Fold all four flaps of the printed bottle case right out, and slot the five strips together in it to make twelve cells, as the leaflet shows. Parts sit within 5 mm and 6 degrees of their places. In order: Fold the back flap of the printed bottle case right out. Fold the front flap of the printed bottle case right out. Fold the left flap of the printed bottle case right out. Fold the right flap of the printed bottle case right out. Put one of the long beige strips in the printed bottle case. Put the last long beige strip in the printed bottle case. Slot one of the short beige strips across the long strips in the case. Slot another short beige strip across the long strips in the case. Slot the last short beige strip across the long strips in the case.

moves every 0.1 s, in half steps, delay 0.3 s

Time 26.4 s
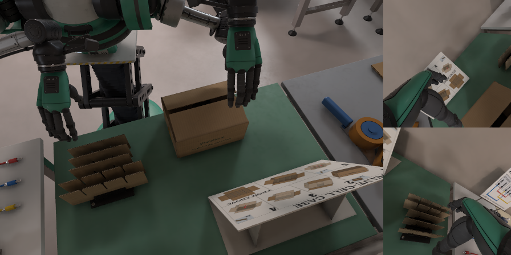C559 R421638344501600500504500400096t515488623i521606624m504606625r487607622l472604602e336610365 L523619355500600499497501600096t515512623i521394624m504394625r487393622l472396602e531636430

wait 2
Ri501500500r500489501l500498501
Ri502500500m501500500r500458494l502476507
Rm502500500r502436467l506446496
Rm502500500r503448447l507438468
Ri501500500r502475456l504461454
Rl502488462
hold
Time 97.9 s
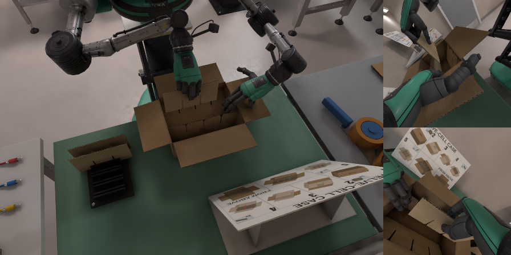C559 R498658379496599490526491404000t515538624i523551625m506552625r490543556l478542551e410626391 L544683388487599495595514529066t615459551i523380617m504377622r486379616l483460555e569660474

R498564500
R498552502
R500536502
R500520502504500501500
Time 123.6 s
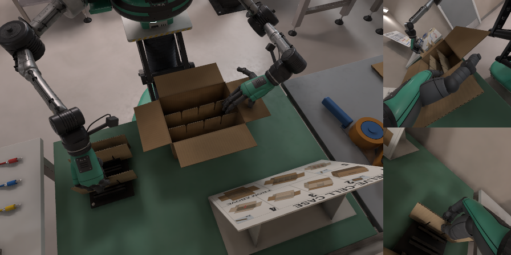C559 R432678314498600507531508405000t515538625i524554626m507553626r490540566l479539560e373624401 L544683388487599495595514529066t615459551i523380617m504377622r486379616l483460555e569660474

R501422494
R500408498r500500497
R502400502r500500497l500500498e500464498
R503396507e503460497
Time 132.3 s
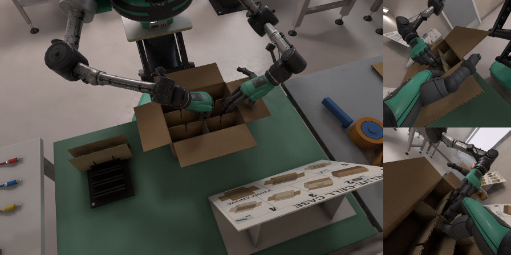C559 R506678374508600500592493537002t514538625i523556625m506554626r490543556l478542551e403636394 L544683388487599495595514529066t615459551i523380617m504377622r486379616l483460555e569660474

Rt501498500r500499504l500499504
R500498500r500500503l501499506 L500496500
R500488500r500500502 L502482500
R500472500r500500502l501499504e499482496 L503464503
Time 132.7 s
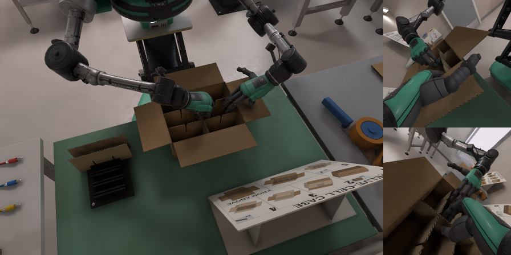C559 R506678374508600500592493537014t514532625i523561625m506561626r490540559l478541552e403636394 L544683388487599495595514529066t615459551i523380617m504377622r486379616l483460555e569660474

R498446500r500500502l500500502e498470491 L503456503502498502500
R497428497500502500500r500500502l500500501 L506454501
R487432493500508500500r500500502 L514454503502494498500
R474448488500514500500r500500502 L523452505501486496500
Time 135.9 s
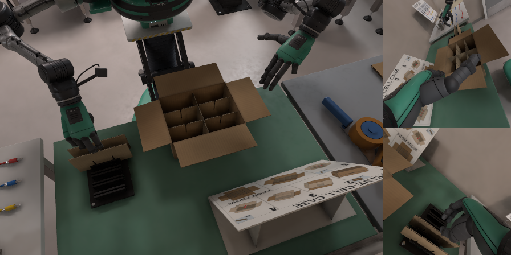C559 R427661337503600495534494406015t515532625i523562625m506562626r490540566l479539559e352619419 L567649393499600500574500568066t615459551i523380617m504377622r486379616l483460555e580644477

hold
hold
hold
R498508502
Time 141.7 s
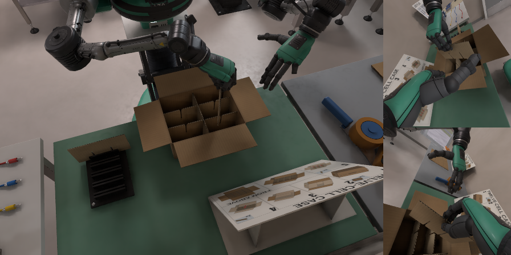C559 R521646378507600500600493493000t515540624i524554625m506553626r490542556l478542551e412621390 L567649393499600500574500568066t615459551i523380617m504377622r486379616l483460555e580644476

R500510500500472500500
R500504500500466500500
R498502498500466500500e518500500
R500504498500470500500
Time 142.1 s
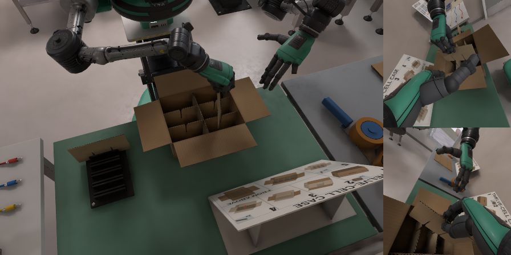C559 R520651379507600499600493503000t515540624i524554625m506553626r490542556l478542551e412624391 L567649393500600500574500568066t615459551i523380617m504377622r486379616l483460555e580644476

R500506500500476500500
R500512500500486500500
R500524502
R500538502
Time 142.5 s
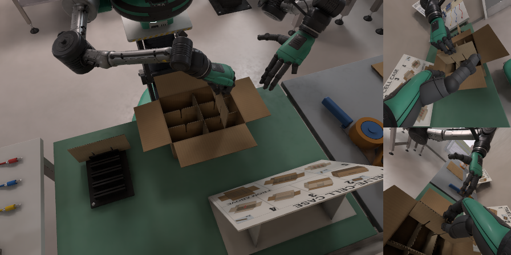C559 R520652379507600501596493527000t515540624i524554625m506553626r490542556l478542551e415625391 L567649393500600500574500568066t615459551i523380617m504377622r486379616l483460555e580644476

R498550502
R498558502
R500560500500500500500
R500560500
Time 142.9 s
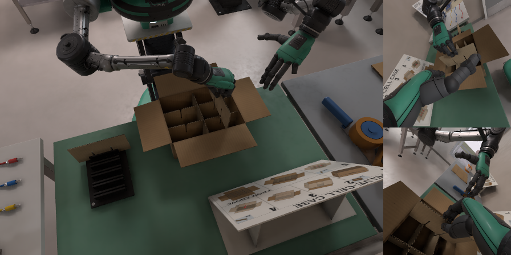C559 R520656379507600501594493533000t515540624i524554625m506553626r490542556l478542551e416628391 L567649393500600500574500568066t615459551i523380617m504377622r486379616l483460555e580644476

R500558502e499520506
R500550502
R500536500
R500520500
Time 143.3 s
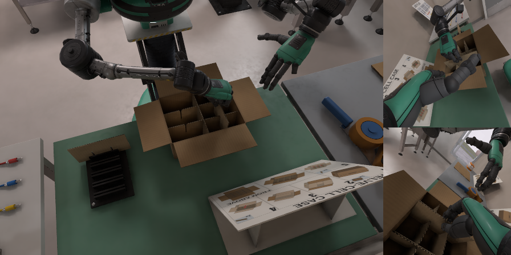C559 R520670379507600501594493533000t515540624i524554625m506553626r490542556l478542551e416634393 L567649393500600500574500568066t615459551i523380617m504377622r486379616l483460555e580644476

R500506500
hold
hold
Rt501506498i499497499m500497498
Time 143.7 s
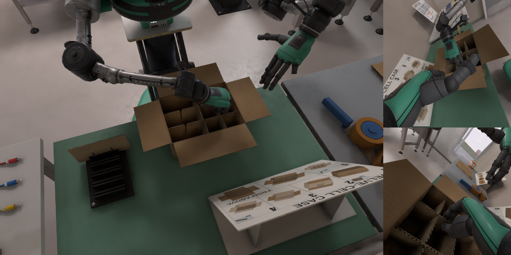C559 R520678379507600501594493533000t515540624i524554625m506553626r490542556l478542551e416637394 L567649393500600500574500568066t615459551i523380617m504377622r486379616l483460555e580644476

Rt501500500i500499500m500499500
Rt500499500i500501500m500501500
Rt500499500i500502500m500502500
Rt500498500i500503500m500503500
Rt500497500i500503500m500503500
Rt500493500i500506500m500506500r500499504l500499501
Ri500504500l501497503
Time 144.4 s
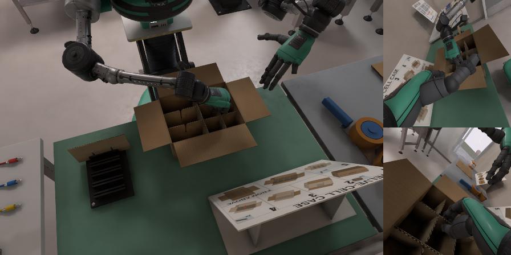C559 R520678379507600501594493533002t515538625i524555625m506555626r490542556l478542551e416637394 L567649393499600500574500568066t615459551i523380617m504377622r486379616l483460555e580644476

Rt500496500i500503500r500497504l501498505
Rr500499505
R500492500l500500502
R500482500r500501503l500500502
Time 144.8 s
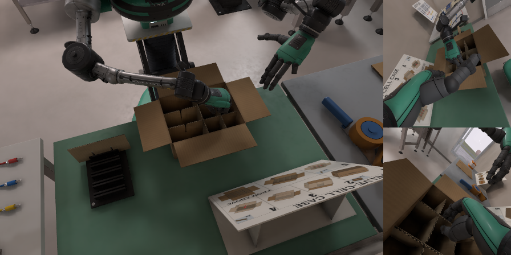C559 R520678379507600501594493533013t515533625i524561625m506560626r490541559l478540553e415637394 L567649393499600500574500568066t615459551i523380617m504377622r486379616l483460555e580644476

R500458500r500500502
R498432500r500500502l500500502
R489424495500504500500l500500502
R471438492500512500500
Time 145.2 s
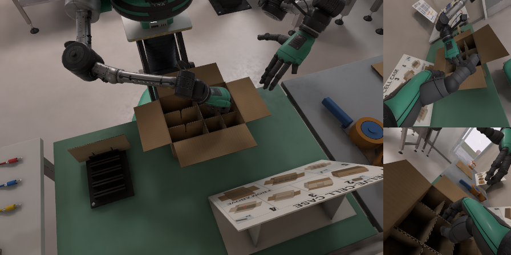C559 R520677378507600501594493533015t515532625i524562625m506562626r490540564l479539557e416636394 L567649393499600500574500568066t615459551i523380617m504377622r486379616l483460555e580644476

R450460485502522500500e444478494
R433480477502530500500
R424492475500536500500
R419498476500538500500
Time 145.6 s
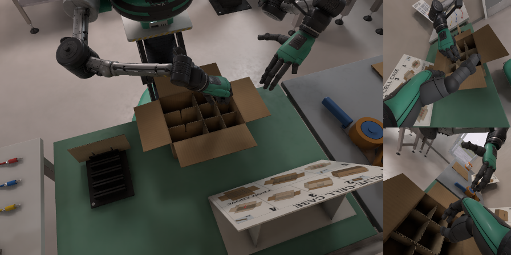C559 R519664378507600501595493531015t515532625i524562625m506562626r490540566l478539559e413631392 L568649393499600500574500568066t615459551i523380617m504377622r486379616l483460555e580644476

R420498474502538500500
R420498474502536500500
R420498474502536502500e425486525
R420500474502538502500e429482527
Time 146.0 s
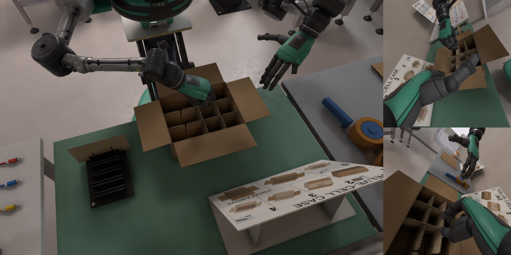C559 R502660373507600499600493504015t515532625i524562625m506562626r490540566l478539559e395629393 L567649393499600500574501568066t615459551i523380617m504377622r486379616l483460555e580644476

R420498474500538500500
R420498474500536500500
R420498474502536502500
R420498474502538502500
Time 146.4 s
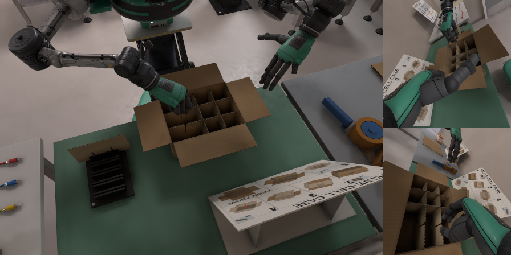C559 R485660367507600498597493477015t515532625i524562625m506562626r490540566l478539559e379627398 L567649393499600500574501568066t615459551i523380617m504377622r486379616l483460555e580644477

R420498472500538502500
R420498472500536502500
R420498474502536500500
R420498474502538500500
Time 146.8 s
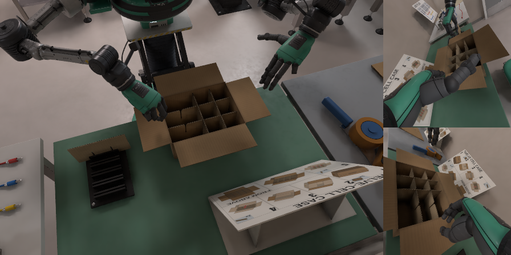C559 R468660361506600497587493451015t515532625i524562625m506562626r490540566l478539559e366625406 L567649393499600500574500568066t615459551i523380617m504377622r486379616l483460555e580644477

R420498474500538502500
R422498475500536502500
R422498473500536502500
R420498472500538500500
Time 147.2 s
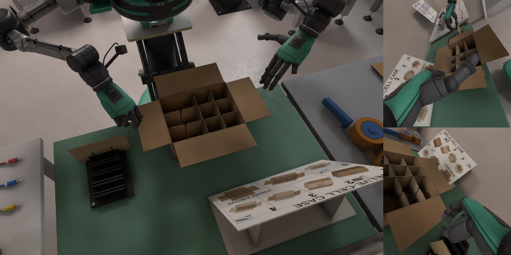C559 R450659355505600496570494429015t515532625i524562625m506562626r490540566l478539559e356622415 L567649393499600500574500568066t615459551i523380617m504377622r486379616l483460555e580644477

R424502475500538500500
R431508479502534502500
R450526483502526502500
R472550490
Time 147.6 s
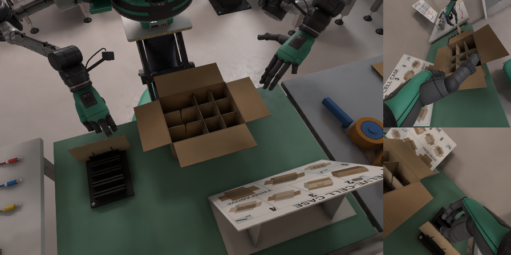C559 R433659349504600495548494412015t515532625i524562625m506562626r490540566l478539559e350619422 L567649393499600500574500568066t615459551i523380617m504377622r486379616l483460555e580644477

R488552497
R496528501
hold
hold
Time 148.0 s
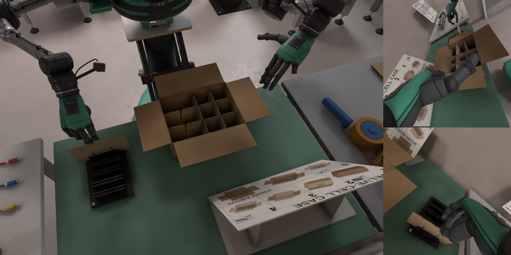C559 R422665346502600495531495405015t515532625i524562625m506562626r490540566l478539559e347619426 L567649393499600500574500568066t615459551i523380617m504377622r486379616l483460555e580644477

R500508502
R500520502498500500500
R498528502
R500532502
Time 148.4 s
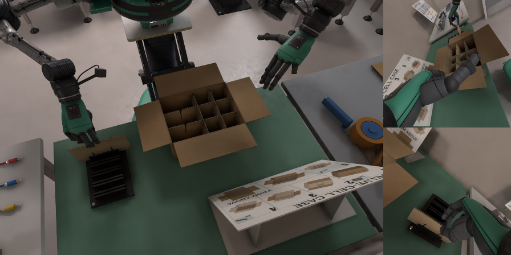C559 R422669346502600495531495405015t515532625i524562625m506562626r490540566l478539559e347619426 L567649393500600500574500568066t615459551i523380617m504377622r486379616l483460555e580644477

R500530500
R502526500
R500514500
hold
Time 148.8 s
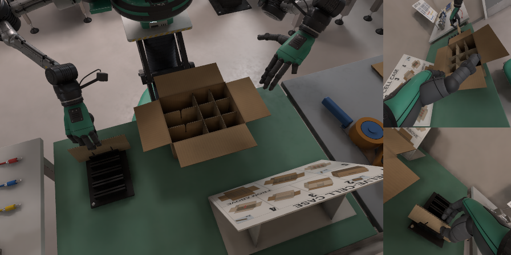C559 R421674346502600494531494405015t515532625i524562625m506562626r490540566l478539559e347620427 L567649393500600500574500568066t615459551i523380617m504377622r486379616l483460555e580644477

hold
Rt500504500i500498500m500497500
Rt500506500i500495500m500494500
Rt500506500
Rt500506500i500495500m500494500
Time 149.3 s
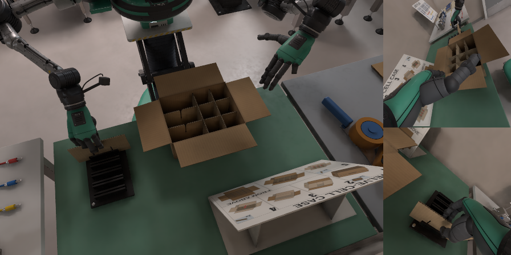C559 R421678346502600494531494405015t515532625i524562625m506562626r490540566l478539559e347621426 L567649393500600500574500568066t615459551i523380617m504377622r486379616l483460555e580644477

Rt500505500i500495500m500494500
Rt500505500i500495500
Rt500503499m500498499
Rt500507498i499499499m500497498
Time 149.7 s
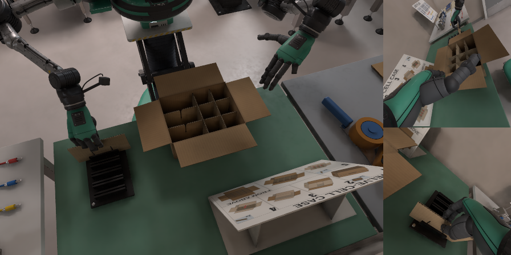C559 R421678346502600494531494405003t515538625i524557625m506556626r490540566l478539559e347621426 L567649393500600500574500568066t615459551i523380617m504377622r486379616l483460555e580644477

Rt501512496i499497498m500495497r500501498l501500498
Rt501515495i498496498m500494497r500500497
R500494500t501513495l501501497
R500466500t501513495i499494498m499493496r500500497
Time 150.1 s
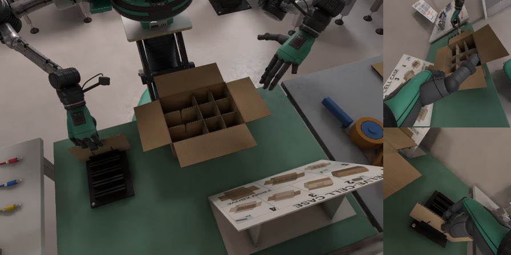C559 R421678346502600494531494405000t515539625i524554626m506554626r490540566l478539559e347621426 L567649393500600500574500568066t615459551i523380617m504377622r486379616l483460555e580644477

R500434500i499494498m499492496r500500497l501500498
R500414500l500500498
R500406500r500500497l500500498
R504402501
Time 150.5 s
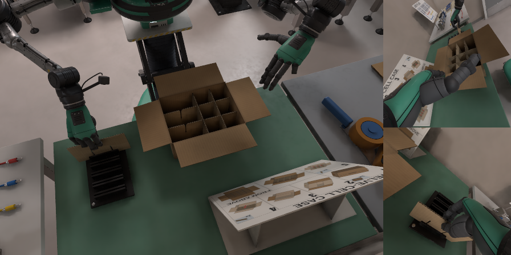C559 R421675346502600494531494405000t515541625i523554625m507554626r490540563l479540556e347620427 L567649393500600500574500568066t615459551i523380617m504377622r486379616l483460555e580644477

R512404503m499493497r500501497l500501498e505484487
R527428508500490500500
R542456513500476500500
R559482519502468500500r500501498l500501498
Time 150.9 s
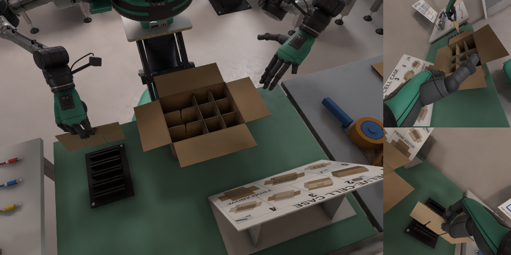C559 R422656346502600494531494405000t515540625i524554625m507553626r490540559l479540554e347617426 L567649393500600500574500568066t615459551i523380617m504377622r486379616l483460555e580644477

R567494521500466500500
R573500524500464500500
R575500524500462498500r499502499
R575500524500462498500
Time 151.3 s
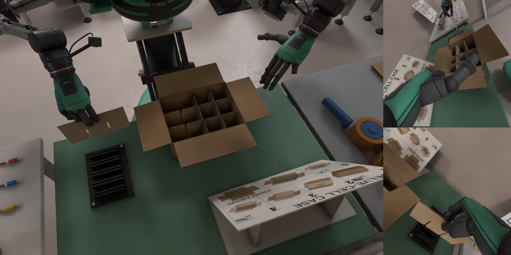C559 R430645349503600495544494410000t515540625i524554625m506553626r490541557l479541552e350616422 L567649393500600500574500568066t615459551i523380617m504377622r486379616l483460555e580644476

R573500524500464498500
R573502524500464498500
R573502524500464498500e536504465
R572502526500464500500
